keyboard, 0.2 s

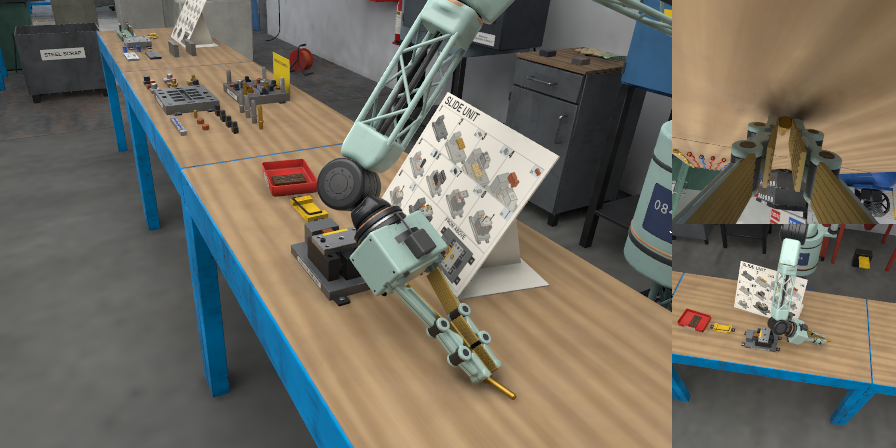R 219 552 608, 57 56 -61, 73 0 68, 14. Camera 580, 1 47 88, 100 -1 0

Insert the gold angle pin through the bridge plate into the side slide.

> r10 x14
